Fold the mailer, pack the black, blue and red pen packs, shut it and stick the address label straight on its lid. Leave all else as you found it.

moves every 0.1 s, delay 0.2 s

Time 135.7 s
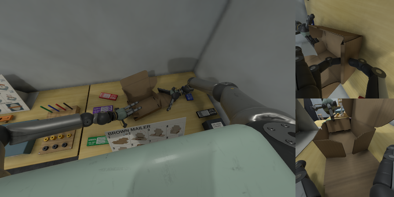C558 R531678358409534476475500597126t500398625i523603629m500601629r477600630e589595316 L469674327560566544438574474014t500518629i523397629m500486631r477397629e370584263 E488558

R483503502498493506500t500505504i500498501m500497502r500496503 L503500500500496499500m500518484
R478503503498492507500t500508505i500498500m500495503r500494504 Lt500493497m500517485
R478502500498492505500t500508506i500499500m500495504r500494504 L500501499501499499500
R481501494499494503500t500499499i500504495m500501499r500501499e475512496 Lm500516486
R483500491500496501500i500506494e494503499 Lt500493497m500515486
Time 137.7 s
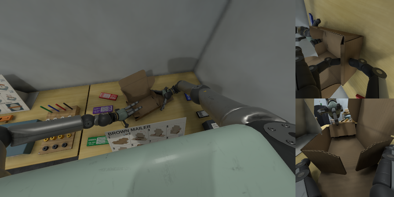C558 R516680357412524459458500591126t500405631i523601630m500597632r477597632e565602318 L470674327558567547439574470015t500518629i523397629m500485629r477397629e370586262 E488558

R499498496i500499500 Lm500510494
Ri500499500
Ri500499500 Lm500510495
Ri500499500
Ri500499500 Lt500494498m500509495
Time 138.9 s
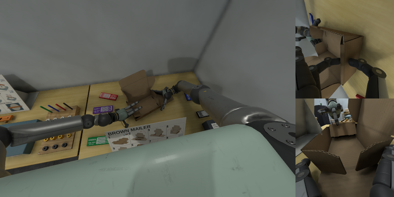C558 R517680357412524459458500591126t500405631i523601630m500597632r477597632e565602318 L470674327558567547439574470016t500518629i523397629m500484630r477397629e370586262 E488558

Ri500499500
Ri500499500 Lm500508497
Ri500499500 Lt500496498m500507497
Ri500499500
Ri500499500
Ri500499500
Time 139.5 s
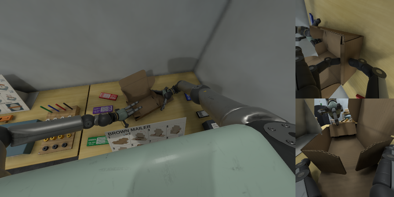C558 R517680357412524459458500591126t500405631i523601630m500597632r477597632e565602318 L470673327558566547440574470016t500518629i523397629m500484630r477397629e370586262 E488558

Ri500499500
Ri500499500 Lm500506497
Ri500499500
Ri500499500
Ri500499500 Lm500506498
Ri500499500 Lm500505498
Ri500499500 Lt500496499
Ri500499500
Ri500499500
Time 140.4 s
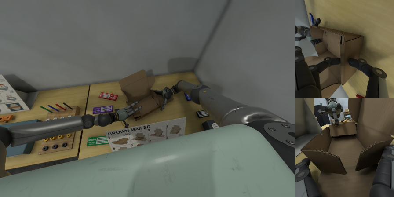C558 R517680357412524459458500591126t500405631i523601630m500597632r477597632e565602318 L470674327558566548440574470016t500518629i523397629m500484630r477397629e370586262 E488558

Ri500499500 Lt500497499m500505498
Ri500499500
Ri500499500
Ri500499500 Lm500504499
Ri500499500
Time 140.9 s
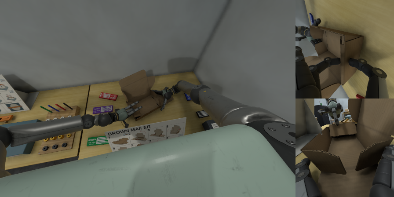C558 R517680357412524459458500591126t500405631i523601630m500597632r477597632e565602318 L470673327558566548440574470017t500518629i523397629m500484630r477397629e370586262 E488558

Ri500499500
Ri500499500
Ri500499500
Ri500499500 Lm500504499
Ri500499500 Lm500503499
Ri500499500
Ri500499500
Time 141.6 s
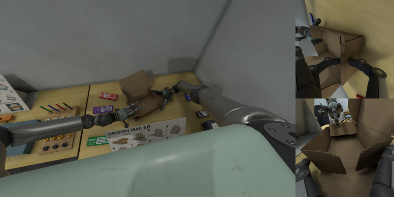C558 R517680357412524459458500591126t500405631i523601630m500597632r477597632e565602318 L470673327558566548440574470017t500518629i523397629m500484630r477397629e370586262 E488558

Ri500499500
Ri500499500
Ri500499500 Lt500498499
Ri500499500
Ri500499500 Lm500503499
Ri500499500
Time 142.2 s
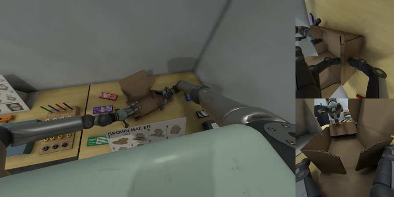C558 R517680357412524459458500591126t500405631i523601630m500597632r477597632e565602318 L470673327558566548440574470017t500518629i523397629m500483630r477397629e370586262 E488558

Ri500499500
Ri500499500 Lm500502499
Ri500499500
Ri500499500 Lt500498500
Ri500499500
Ri500499500
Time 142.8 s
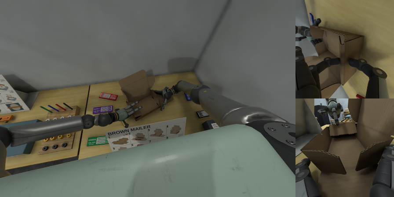C558 R517680357412524459458500591126t500405631i523601630m500597632r477597632e565602318 L470673327558566548440574470018t500519629i523397629m500483630r477397629e370586262 E488558

Ri500499500
Ri500499500
Ri500499500 Lm500502500
Ri500499500
Ri500499500
Ri500499500
Ri500499500
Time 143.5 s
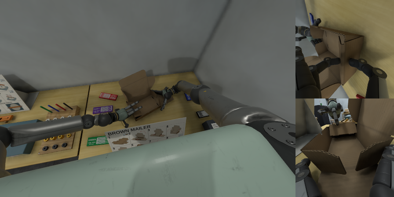C558 R517680357412524459458500591126t500405631i523601630m500597632r477597632e565602318 L470673327558566548440574470018t500519629i523397629m500483630r477397629e370586262 E488558

Ri500499500
Ri500499500
Ri500499500
Ri500499500
Ri500499500 Lt500498501
Ri500499500
Ri500499500
Ri500499500
Ri500499500
Ri500499500
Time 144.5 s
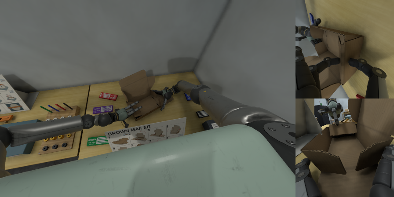C558 R517680357412524459458501591126t500405631i523601630m500597632r477597632e565602318 L470673327558566548440574470018t500518629i523397629m500483631r477397629e370586262 E488558

Ri500499500
Ri500499500 Lt500499500m500503499
Ri500499500
Ri500499500
Ri500499500
Ri500499500
Ri500499500
Ri500499500
Ri500499500
Ri500499500
Ri500499500
Ri500499500
Ri500499500 Lm500504499
Ri500499500
Ri500499500
Ri500499500
Ri500499500 Lt500499500
Ri500499500
Ri500499500 Lt500499499
Ri500499500
Ri500499500
Ri500499500 Lm500503499
Ri500499500 Lt500499500
Ri500499500
Ri500499500
Ri500499500 Lm500502499
Ri500499500
Ri500499500
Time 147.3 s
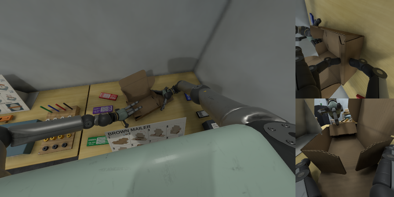C558 R517680357412524459458500591126t500405631i523601630m500597632r477597632e565602318 L470673327558566548440574470018t500519629i523397629m500483630r477397629e370586262 E488558

Ri500499500 Lt500498500
Ri500499500
Ri500499500
Ri500499500
Ri500499500
Ri500499500
Ri500499500 Lt500498501
Ri500499500
Ri500499500
Ri500499500
Ri500499500
Ri500499500
Ri500499500 Lt500499500
Ri500499500
Ri500499500
Ri500499500
Ri500499500
Ri500499500
Ri500499500 Lm500503500
Ri500499500
Ri500499500
Ri500499500
Ri500499500
Ri500499500
Ri500499500 Lm500502499
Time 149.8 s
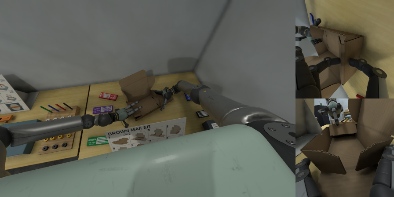C558 R517680357412524459458501591126t500405631i523601630m500597632r477597632e565602318 L470673327558566548440574470018t500519629i523397629m500483631r477397629e370586262 E488558

Ri500499500
Ri500499500
Ri500499500
Ri500499500
Ri500499500
Ri500499500
Ri500499500
Ri500499500
Ri500499500
Ri500499500 Lt500499499
Ri500499500
Ri500499500
Ri500499500
Ri500499500 Lt500498500
Ri500499500
Ri500499500
Ri500499500
Ri500499500
Ri500499500
Ri500499500
Ri500499500
Ri500499500
Ri500499500 Lm500502500
Ri500499500
Ri500499500
Ri500499500
Ri500499500
Ri500499500
Ri500499500 Lt500497501
Ri500499500
Ri500499500
Ri500499500 Lt500498500
Ri500499500
Ri500499500 Lm500503499
Ri500499500
Ri500499500
Ri500499500 Lt500499500
Ri500499500
Ri500499500
Ri500499500
Ri500499500 Lm500503498
Ri500499500 Lt500499499
Ri500499500
Ri500499500
Ri500499500 Lt500499500m500503499
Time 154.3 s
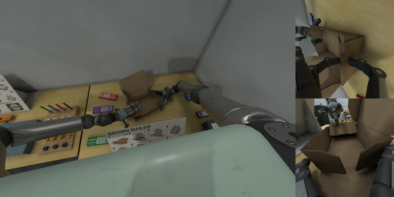C558 R517680357412524459458500591126t500405631i523601630m500597632r477597632e565602318 L470673327558566548440574470018t500519629i523397629m500483630r477397629e370586262 E488558

Ri500499500
Ri500499500
Ri500499500
Ri500499500
Ri500499500
Ri500499500
Ri500499500
Ri500499500
Ri500499500 Lm500504500
Ri500499500
Ri500499500
Ri500499500 Lt500498500
Ri500499500 Lm500503499
Ri500499500
Ri500499500
Ri500499500
Ri500499500 Lm500502499
Ri500499500
Ri500499500 Lt500497500
Ri500499500
Ri500499500
Ri500499500
Ri500499500
Ri500499500
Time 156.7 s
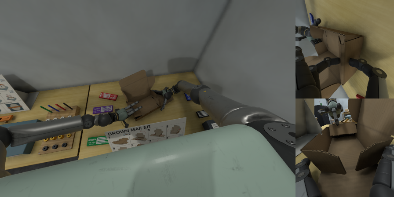C558 R517680357412524459458501591126t500405631i523601630m500597632r477597632e565602318 L470673327558566548440574470018t500518629i523397629m500483631r477397629e370586262 E488558

Ri500499500
Ri500499500
Ri500499500 Lt500498500
Ri500499500
Ri500499500
Ri500499500
Ri500499500
Ri500499500
Ri500499500
Ri500499500 Lm500503498
Ri500499500
Ri500499500 Lt500499500
Ri500499500
Ri500499500
Ri500499500
Ri500499500
Ri500499500 Lm500504499
Ri500499500
Ri500499500
Ri500499500
Ri500499500
Ri500499500
Ri500499500
Ri500499500
Ri500499500
Ri500499500
Ri500499500
Ri500499500
Ri500499500
Ri500499500 Lm500503499
Ri500499500
Ri500499500
Ri500499500
R498499497i500499500
Ri500499500 Lt500498501
R498498497i500499500 Lm500503500
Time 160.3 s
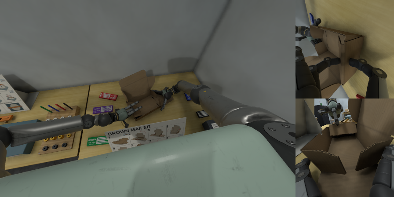C558 R517680357412524459458500591126t500405631i523601630m500597632r477597632e565602318 L470673327558566548440574470018t500519629i523397629m500483630r477397629e370586262 E488558

R498498497i500499500e497502499
Ri500499500e496503499
R498499497i500499500e496503498 Lt500498500
Ri500499500e498503499 Lm500504499
R498498497i500498501e499502499
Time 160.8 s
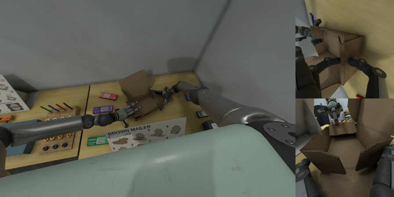C558 R516680358412524459458501591126t500405631i523601631m500597632r477597632e564603318 L470673327558566548440574470018t500518629i523397629m500483631r477397629e370586262 E488558

R498498497t500498499i500499500m500501500e499502499
R498498497t500494495i500501498m500504497r500504497e497503499 Lm500504498
R498499497t500493494i500503497m500505496r500506496e495504499 Lt500499500
R498499495500500501500r500506496
R499499490500501500500i500504496r500504497
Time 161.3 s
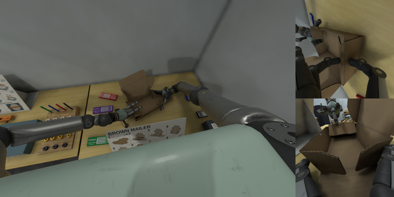C558 R516680358412524459458501591126t500403630i523601631m500598632r477597632e564604317 L470674327558566548440574470018t500518629i523397629m500483631r477397629e370586262 E488558

R501498486501502500500t500498498i500503496r500502498e527487505
R504498484501503500500i500503495e528490501
R505499483500503500500i500502496m500502498e528494497 Lt500499500
R506499483500503500500i500501496 Lm500503498
R504499488i500500496m500502499 Lt500498500
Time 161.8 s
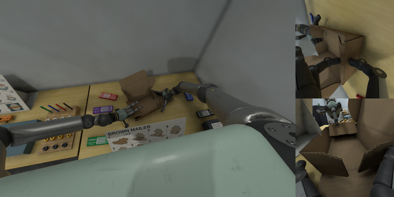C558 R516680355410524463462500592126t500398625i523606626m500601630r477604627e575599318 L470673327558566548440574470018t500519629i523397629m500483631r477397629e370586262 E488558

R500498495i500501495m500502498r500499500
R498498499i500503493
R498499499i500503492m500499500
Ri500504492r500503498
Ri500504491m500501499 Lm500504498
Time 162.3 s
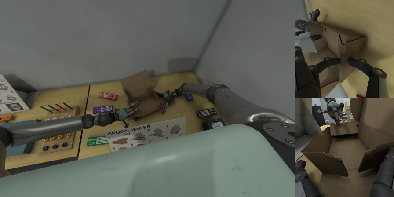C558 R518680352409524466465501594126t500398625i523607624m500603628r477601629e583598317 L470673327558566548440574470018t500519629i523397629m500483630r477397629e370586262 E488558

Ri500502495r500503497
Ri500498502m500502499r500500499
R498499500i500496504r500499501
R497499505500497500500
R496499508i500497502m500499501
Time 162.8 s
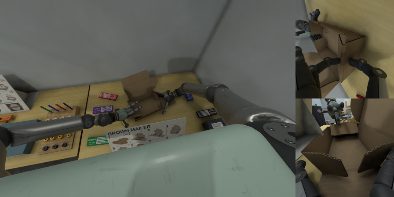C558 R518680352409524466465501594126t500398625i523608623m500603628r477601630e583598317 L470673327558566548440574470018t500519629i523397629m500483630r477397629e370586262 E488558

R495499508501497500500i500498501 Lt500498499
R495499505501496500500i500499499
R493498500500496500500i500500498
R493498497500497500500t500503503i500499500m500495503r500496502
Rt500504503i500496503m500497502r500498502 Lt500498500m500505499
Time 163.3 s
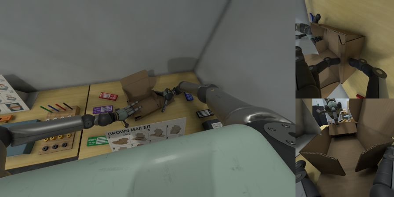C558 R517680356411524462461501592126t500398625i523603628m500603628r477602629e572600318 L470673327558566548440574470018t500519629i523397629m500483630r477397629e370586262 E488558

R499499496t500504503r500499501
hold
R499498496
R500498496501498500500
hold
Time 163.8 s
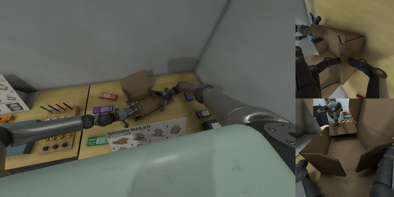C558 R516680356411524461460501591126t500401628i523604628m500600630r477600630e570601318 L470673327558566548440574470018t500519628i523397629m500483631r477397629e370586262 E488558

R500499496i500497502
R500498496i500497502
Ri500497502 Lt500497500
R500498497i500497502
R500499497
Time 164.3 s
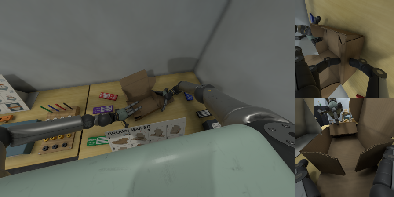C558 R517680356411524460459501591126t500402628i523603629m500600630r477600630e570601319 L470673327558566548440574470018t500519629i523397629m500483631r477397629e370586262 E488558

R500499497i500498501
Ri500498501 Lm500504498
hold
hold
hold
hold
hold
hold
hold
hold
hold
hold
hold
hold
hold
hold
hold
hold
Lm500505498
hold
hold
hold
hold
hold
hold
hold
hold
hold
Lt500497499
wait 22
Lm500506497
hold
Lt500497500
hold
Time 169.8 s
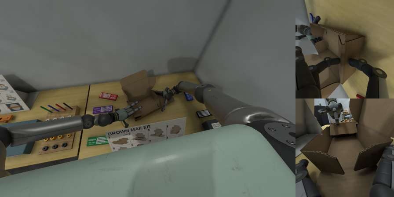C558 R518680356412524460459500591126t500402628i523602630m500600630r477600630e570601319 L470673327558566548440574470018t500519629i523397629m500483631r477397629e370586262 E488558

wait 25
R501500493500501500500 L501500501500501500500t500496499
R503500490500504500500 L501500500500503500500
R505499489500505500500 L501500500501504499500
R505499490500504500500 L501500500501504499500
R504499489500504500500i500499500 L500500500500504500500
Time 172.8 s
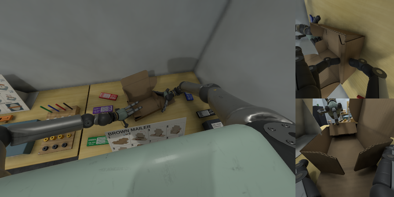C558 R519680354410524464463501593126t500402628i523601630m500600630r477600630e576600318 L470673327559566546439574472018t500518629i523397629m500483631r477397629e370585262 E488558

R504499488500504500500t500501501i500498500m500499501r500499501 L500500499500504500500
R504499488500504500500 L500500499500504500500
R504499488500504500500t500501501r500499501 L500500499500504500500
R503499487501505500500t500501501i500499500 L500500500500504500500t500497500
R503498488501504500500i500499500m500499501 L500500500500504499500
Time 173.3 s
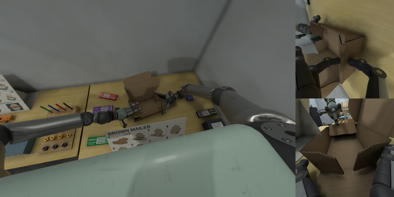C558 R521680350407523472472501596126t500402629i523600632m500599631r477600631e589599313 L470673326563566541437574477018t500518629i523397629m500483631r477397629e370584263 E488558

R503498492i500499500r500499501
R501499497m500499500r500499500 Lm500507497
R500499499i500499500
R500499500 L501501500501500500500
R501499500t500501501i500499499m500499500r500499500 Lt500498499
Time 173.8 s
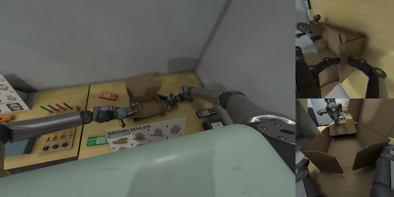C558 R523680347405524477477501597126t500403630i523599633m500598632r477598632e597599308 L470673326565566538436574480018t500518629i523397629m500483631r477397629e370583264 E488558

R501499499i500499499 L500500499500500500500
R502499500t500502501i500499499m500499501r500499501 Le502498504
Rt500498498i500501498m500501499r500501499
R502499500t500497498
R502500500t500495497i500503498m500503498r500503498
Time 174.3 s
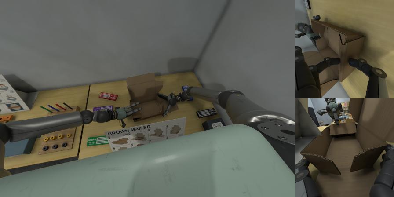C558 R524680348406524477476501597126t500404630i523597633m500597632r477597632e597599308 L470673326564566538436574480017t500518629i523397629m500483631r477397629e370583265 E488558

R502499501501499499500t500495496i500504497m500505497r500505497
R502499502500498499500m500505497
R502500505500497500500
R502499508500496500500
R502498506500497500500
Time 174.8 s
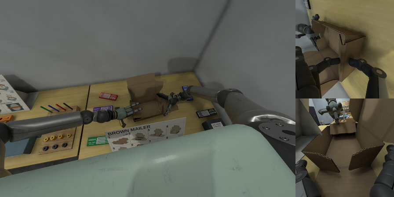C558 R525680349406524475474501597126t500399626i523600630m500602629r477602629e595599310 L470674327564566538436574480017t500518629i523397629m500483631r477397629e370583265 E488558

Lt500499499
hold
R500499499 Lt500499500
L500501499
R499499498
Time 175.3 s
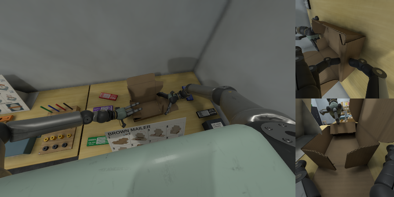C558 R526680351407524472471501596126t500398626i523600630m500602629r477602629e590598313 L470674326565566538436574480017t500518628i523397629m500483631r477397629e370583265 E488558

R496500494500501500500
R493501490
R490501490500501500500
R489500493t500502502i500498501m500498501r500498501
Rt500501501i500499500m500499500r500499500
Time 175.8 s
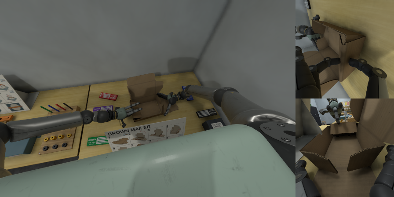C558 R523681349407524473472501596126t500398626i523600630m500602629r477602629e591599312 L470674327565566538436574480017t500518629i523397629m500483631r477397629e370583265 E488558

Rt500504503i500498501m500499501r500498501
R500499498i500499501
R501498497t500504504i500498502m500498502r500498502
Rt500503503r500499501
Ri500497502
